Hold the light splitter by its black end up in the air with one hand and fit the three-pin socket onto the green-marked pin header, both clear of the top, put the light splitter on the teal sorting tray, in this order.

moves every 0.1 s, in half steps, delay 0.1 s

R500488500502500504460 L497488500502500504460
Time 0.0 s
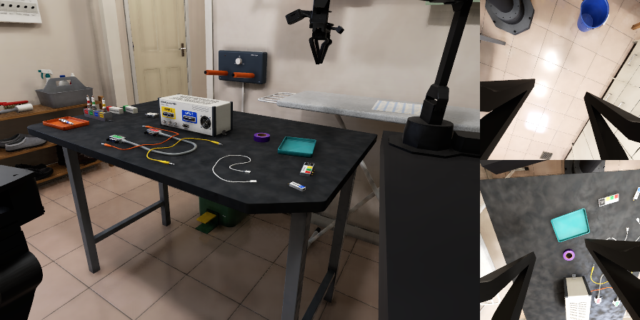C522 R562516495501600500460500408066 L465544268504600500460501408066

R489502485502498504500 L510486519503492505500
R470524462502494504500 L531486547505480507500
R448550428503488505500 L559488586509466508500
R427576397505482507500 L581488622514454509500
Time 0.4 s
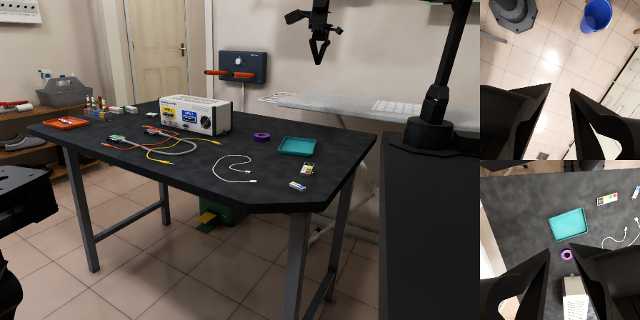C522 R560518492499600500461500408026 L467545272504600501467502406026

R412586377506480508500 L595494645515446507500
R405588364505478512500 L605500655516440506500
R404588360505476512500 L608502658516440500500
R401588360504476514500 L608502658517440496500
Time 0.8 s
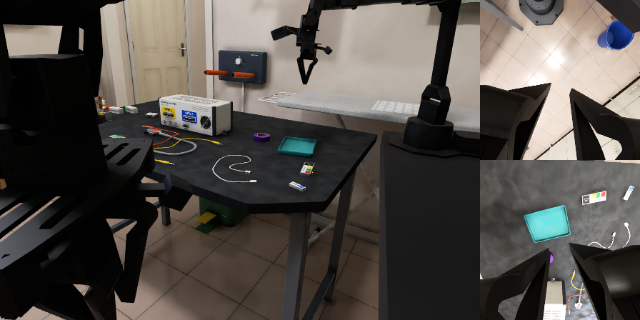C522 R547531474496600503470502404026 L481547293502600508499508400026

R398586360504476514500 L605506658515440492500
R396584359503476515500 L603514661513438487500
R396584359501476514500 L604518662511438483500
R396584359500476516500 L605524661509438479500
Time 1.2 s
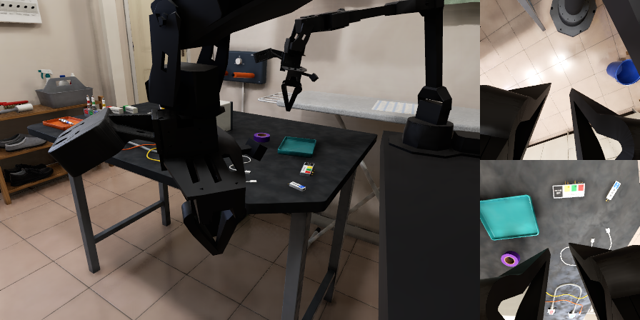C522 R532546453490599504483503402026 L497550318504599515535513407026

R398584360500476516500 L605522661506440477500
R399584359500476516500 L603516664506438477500
R411586376498478514500 L599512656505442475500
R427590403498482512500 L594510641504448477500
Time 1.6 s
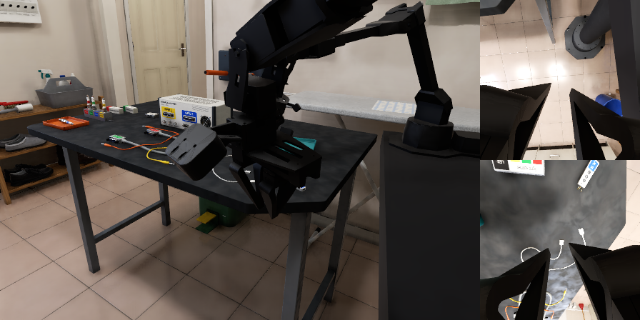C522 R517561432484599503495502400026 L514554342511597520568507427026

R450586438 L579508615504460483500
R473572467 L559504588503470487500
R486548486499498504500 L537498562504482493500
R491520492
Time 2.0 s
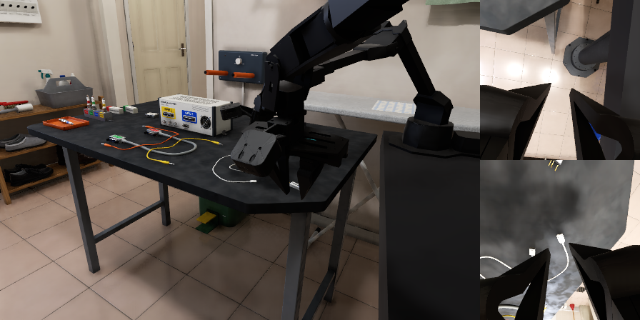C522 R511576423481598502501502400026 L526557358516596523583499445026

L506492524506496499500
hold
L500490513
hold
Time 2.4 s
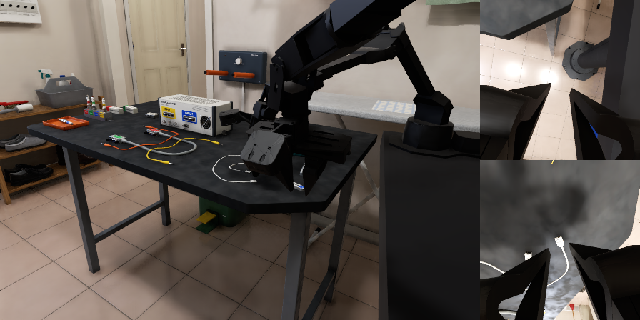C522 R510578423481598502501502400026 L527557360516596524585499447026

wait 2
R495494496497496503500
R493496496497494503500
R493502496497490503500
R491508498497490503500
R493514499497492503500
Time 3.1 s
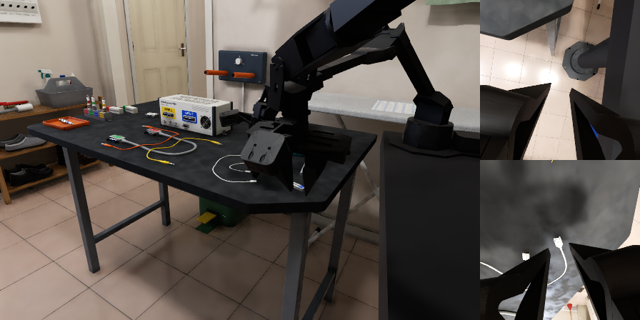C522 R510579422481598500505501400026 L527557360516596524585499447026

R494520501
R496518502
R496514502
hold
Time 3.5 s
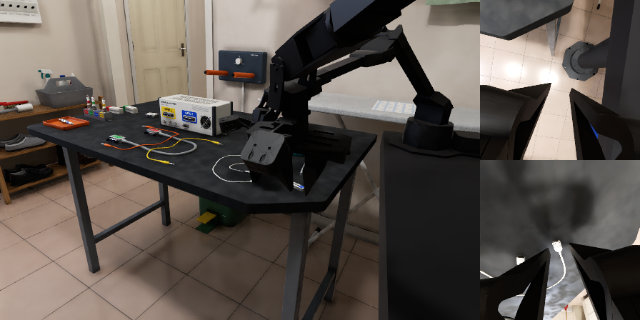C522 R510583422480598499507501400026 L527557361516596524585499447026

hold
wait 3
R497498500499500502474
hold
hold
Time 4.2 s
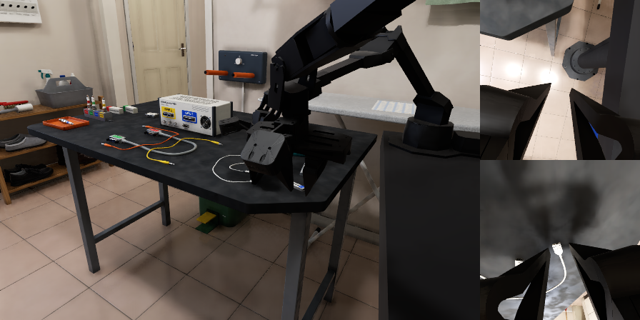C522 R509583422480598499507501400025 L527557361516596524585499447026

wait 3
R493456484496498507500
R487422471495496509500
R490430450496482507500
R492448428499466504500
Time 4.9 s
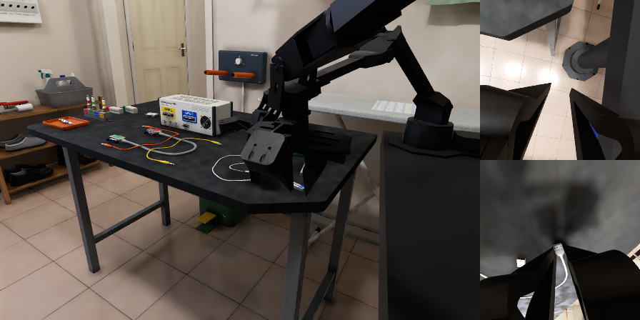C522 R509583422480598499507501400009 L527557361516596524585499447026

R496464414499450504500
R506480411499436502500
R514468418498420506500
R522450430494408510500
